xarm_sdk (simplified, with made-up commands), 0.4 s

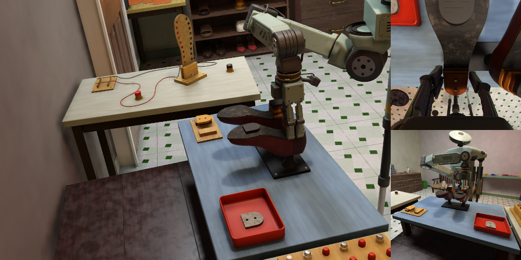R 468 268 137, 0 0 -100, 33 -94 0, 58. Base. Camera 474 1364 757, 21 -85 -48, -98 -16 -13
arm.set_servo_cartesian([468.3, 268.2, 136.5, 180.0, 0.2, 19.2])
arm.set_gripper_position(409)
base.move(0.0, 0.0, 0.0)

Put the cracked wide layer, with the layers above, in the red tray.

arm.set_servo_cartesian([468.3, 268.2, 136.4, 180.1, 0.2, 19.3])
arm.set_gripper_position(314)
base.move(0.1, -0.2, 0.0)
